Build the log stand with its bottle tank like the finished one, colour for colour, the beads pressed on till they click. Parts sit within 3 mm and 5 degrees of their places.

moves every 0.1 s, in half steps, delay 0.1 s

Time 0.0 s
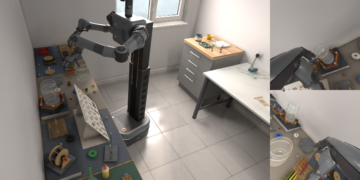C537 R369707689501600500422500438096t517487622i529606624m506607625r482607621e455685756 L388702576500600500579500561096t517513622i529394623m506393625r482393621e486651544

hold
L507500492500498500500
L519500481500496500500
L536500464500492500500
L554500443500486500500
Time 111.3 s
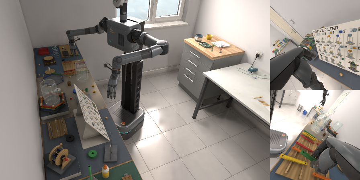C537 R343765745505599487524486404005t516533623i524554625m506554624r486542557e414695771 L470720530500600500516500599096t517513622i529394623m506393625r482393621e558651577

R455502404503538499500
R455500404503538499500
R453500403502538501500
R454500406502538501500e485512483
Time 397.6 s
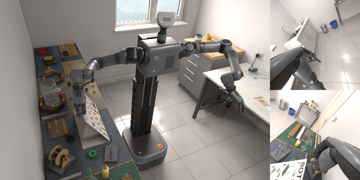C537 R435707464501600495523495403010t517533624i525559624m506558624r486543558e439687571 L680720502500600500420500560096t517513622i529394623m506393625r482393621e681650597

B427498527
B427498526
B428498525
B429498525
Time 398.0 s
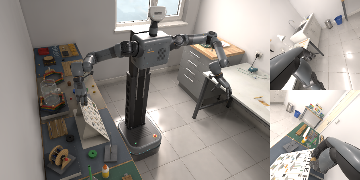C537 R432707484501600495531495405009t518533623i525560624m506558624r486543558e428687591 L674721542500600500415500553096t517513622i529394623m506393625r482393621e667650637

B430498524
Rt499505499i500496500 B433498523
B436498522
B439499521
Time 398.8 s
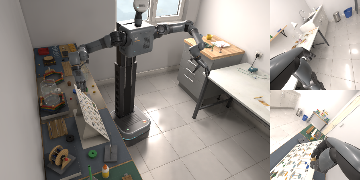C537 R423707518502600495543494410010t516533623i525559625m506558624r486543558e403687624 L654720608500600500409500541096t517513622i529394623m506393625r482393621e633650703

B457499515
B461499513
B466499512
B471499509
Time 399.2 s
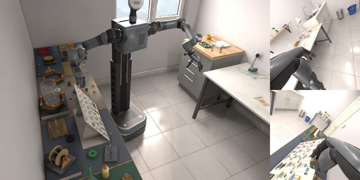C537 R419707529502600495548494412010t516533623i525559625m506558624r486543558e394687634 L645720630500600500407500536096t517513622i529394623m506393625r482393621e620651724

B475499508
B480500505
B486500504
B491500503
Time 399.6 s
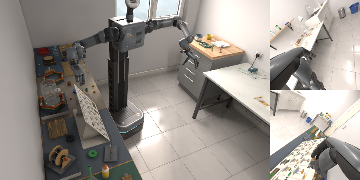C537 R416707535502600495550494413010t516533623i525559625m506558624r486543558e388687640 L640720641500600500406500534096t517513622i529394623m506393625r482393621e612651736

B495500503
B495500500
B488500493
R499500502 B477500482
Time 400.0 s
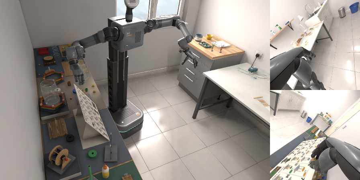C537 R415708536502600495550495413010t516533623i525559625m506558624r486543558e386687642 L639721643500600500406500534096t517513622i529394623m506393625r482393621e609651739

B465501470
R487498510 L489492506 B456501460
R488498509 B448502455
B442503450
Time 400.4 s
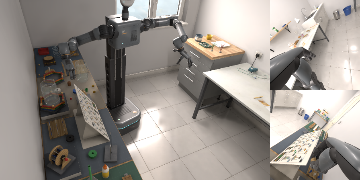C537 R391708556502600495542495410010t516533623i525559625m506558624r486543558e374687660 L624721643500600500409500542096t517513622i529394623m506393625r482393621e604651741

L502500501 B437504446
R501498502 L502500500 B435504446
R499498504t502506498m500496498 B434504448
B435504449
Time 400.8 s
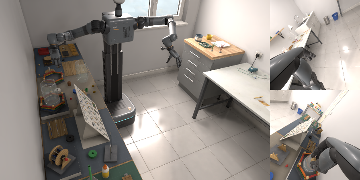C537 R354708594501600495528495404010t517533623i525559625m506558624r486543558e355687699 L598721644500600500417500556096t517513622i529394623m506393625r482393621e594651744

B437504451
B444503457
B451502464
B459502471
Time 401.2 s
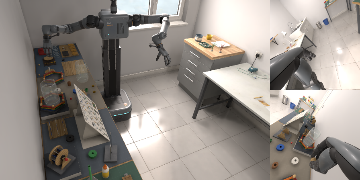C537 R325707637501600494513494401009t518533623i525559625m506557624r486543558e341687741 L574720650500600500426500567096t517513622i529394623m506393625r482393621e584651749

R506500492 L506506496 B468502476
R504500494 B480501485
Rt500506499m500497499 L504502498 B491501496
hold
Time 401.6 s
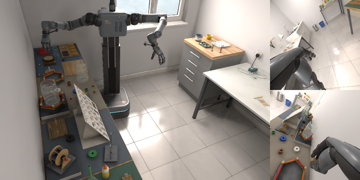C537 R315707657500600494507494400009t518533623i525559625m506557624r486543558e337687763 L564720655500600500430500572096t517513622i529394623m506393625r482393621e580651753

hold
R504500496
hold
L496496504
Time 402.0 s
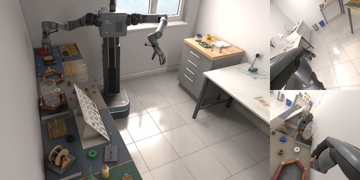C537 R317707654500600495508495400009t517533623i525559625m506558624r486543558e336687763 L565721654500600500430500571096t517513622i529394623m506393625r482393621e579651754

hold
hold
hold
hold
